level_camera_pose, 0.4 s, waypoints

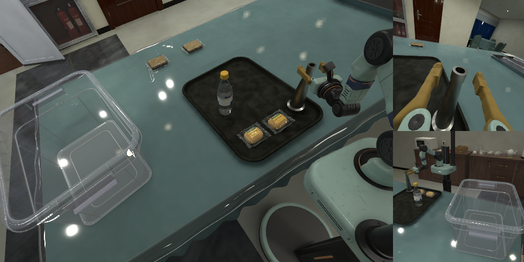R 367 522 618, -8 11 99, 100 0 8, 66. Camera 756, -12 81 58, 99 14 0
R592630404492511599600500508066

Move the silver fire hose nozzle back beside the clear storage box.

R592630404492511599600500508028
